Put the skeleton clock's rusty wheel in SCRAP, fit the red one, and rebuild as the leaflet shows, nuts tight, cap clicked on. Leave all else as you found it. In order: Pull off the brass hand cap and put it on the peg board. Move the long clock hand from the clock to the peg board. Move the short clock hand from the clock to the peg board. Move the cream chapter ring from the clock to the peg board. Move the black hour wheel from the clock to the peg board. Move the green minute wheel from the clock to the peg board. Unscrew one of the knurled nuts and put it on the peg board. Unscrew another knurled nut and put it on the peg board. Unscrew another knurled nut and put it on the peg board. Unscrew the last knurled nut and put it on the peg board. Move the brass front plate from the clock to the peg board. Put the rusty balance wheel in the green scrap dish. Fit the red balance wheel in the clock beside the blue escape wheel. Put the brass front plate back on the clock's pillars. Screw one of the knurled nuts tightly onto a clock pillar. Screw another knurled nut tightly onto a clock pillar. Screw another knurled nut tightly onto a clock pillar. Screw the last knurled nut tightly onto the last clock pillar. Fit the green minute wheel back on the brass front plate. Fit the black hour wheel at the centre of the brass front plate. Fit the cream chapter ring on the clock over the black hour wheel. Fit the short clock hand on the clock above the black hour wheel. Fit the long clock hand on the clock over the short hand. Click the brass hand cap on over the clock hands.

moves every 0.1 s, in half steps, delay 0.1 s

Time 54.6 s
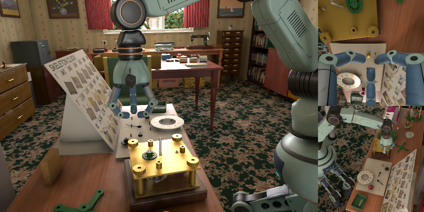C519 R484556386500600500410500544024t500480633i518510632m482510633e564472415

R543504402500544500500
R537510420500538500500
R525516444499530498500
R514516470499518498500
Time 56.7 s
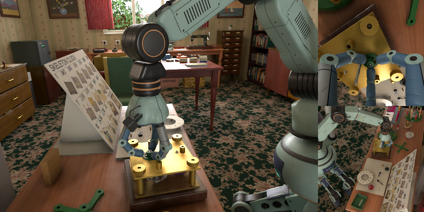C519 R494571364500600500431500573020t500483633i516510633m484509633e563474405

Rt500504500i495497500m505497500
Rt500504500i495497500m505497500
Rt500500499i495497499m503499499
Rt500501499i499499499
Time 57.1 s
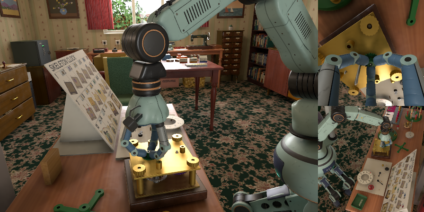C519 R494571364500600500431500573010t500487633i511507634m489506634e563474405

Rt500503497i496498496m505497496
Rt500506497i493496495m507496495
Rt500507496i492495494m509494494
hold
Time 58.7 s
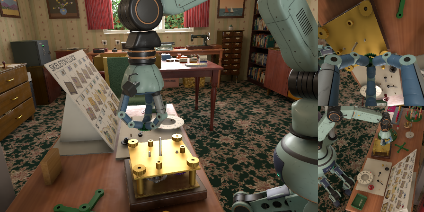C519 R490556374500600499423500564008t500487632i510506632m490506633e567470410

R462498608502468499500
R463500605501468502500
R462500608501466502500
R462500608501466502500m507494494
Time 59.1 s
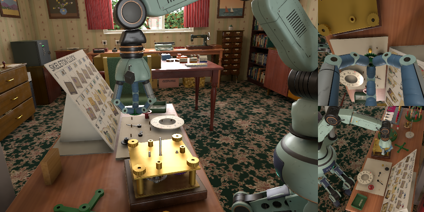C519 R482556398500600499410500543008t500487632i510506632m490506633e565470418

R461502606501468502500
R462510604502468499500
R465522600502468499500
R471550578501468502500
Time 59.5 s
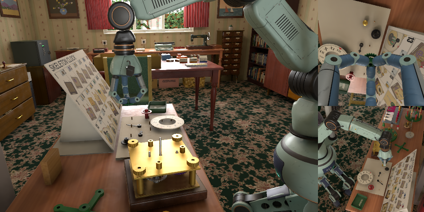C519 R474557421501600500402501520008t500487632i510506632m490506633e560474426

R481574551501470502500
R491590525503472501500
R497598511503472501500
R498588501501480502500
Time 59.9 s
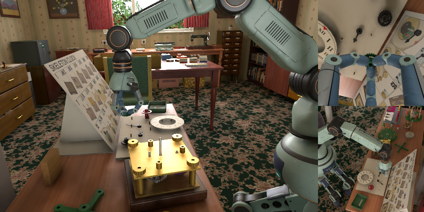C519 R471574431500600500400500498008t500487632i510506632m490506633e554481430

R499570498500490500500
R502546499500496500500
R500528500
R500512500
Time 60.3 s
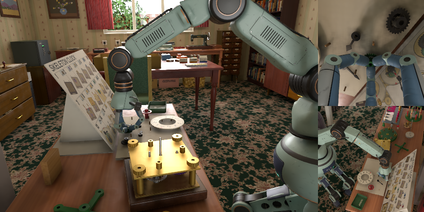C519 R471587431500600500401501490008t500487632i510506632m490506633e549486430

hold
hold
Rt500503498i497498498m504496497
R500500500t500500501i499500500m501500500
Rt500498500i502501500m498501500
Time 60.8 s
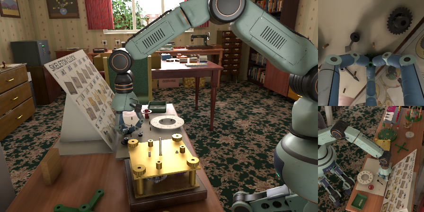C519 R470588431500600500401500490008t500487632i510506632m490506632e549487430

Rt500496500i503502500m496502500
Rt500493500i506504500m493504500
Rt500492500i506503500m493504500
Ri504502500m493504500
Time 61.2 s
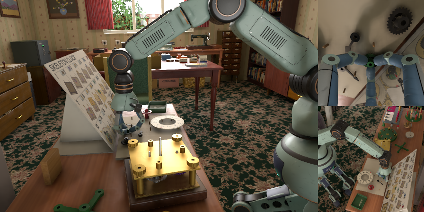C519 R470588431500600500401500490016t500483632i513508632m486508632e549487431

Rt500496500m497502500
Rm500500501
R500498500t500501500m502499500
R500486500t500503499i499499499
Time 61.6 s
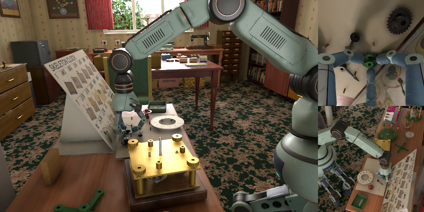C519 R470588431500600500400500490027t500477632i517510632m481511633e549487431

R500464500t500505499i496497498m504498498
R500436500t500501500i499499500m502499499
R502416499t500500501i501501501m500500501
R502402499
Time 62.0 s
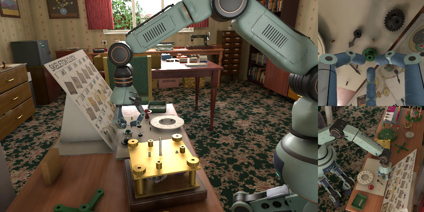C519 R470581431500600500400500490021t500480632i515508631m484509632e551484430

R500400500m499501501
R500410500
R500428500
R500454500
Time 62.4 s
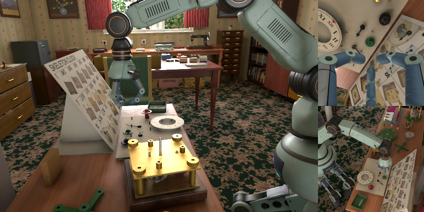C519 R471560431500600500400500490023t500480633i517510632m483510633e556478430

R500480500
hold
hold
hold
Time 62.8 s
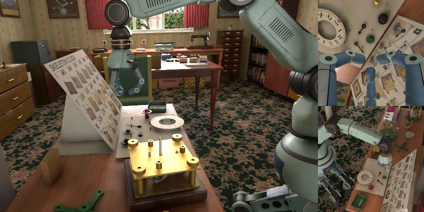C519 R471554431500600500400500490024t500480633i517510632m483510633e557477430

Rt500498502i503501502m497501502
Rt500487509i514508511m486508510
Rt500465516i533519517m467519516
Rt500447512i546526512m455526512
Rt500456504i540523503m461523503
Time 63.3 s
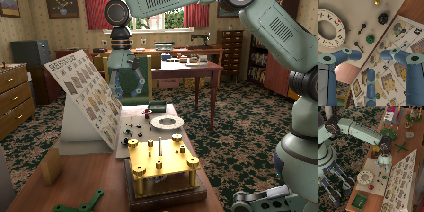C519 R471554431500600500400500490056t500464643i531518644m468518644e557477430

Rt500475498i523514497
Rt500490497
hold
hold
